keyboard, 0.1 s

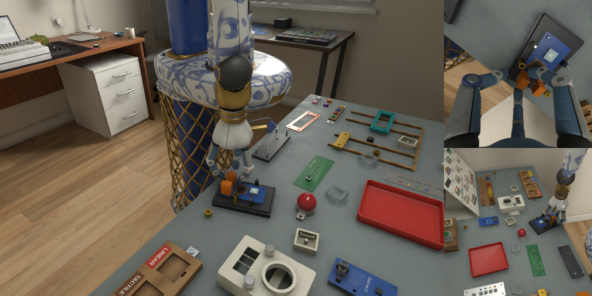R 18 427 532, 0 100 1, -32 0 -95, 39, tips 0 -27 146, 24 14 147, -24 14 147. Base. Camera 480, -1 56 83, 100 2 0

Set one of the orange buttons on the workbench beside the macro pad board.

> x4 index -1 -1 1
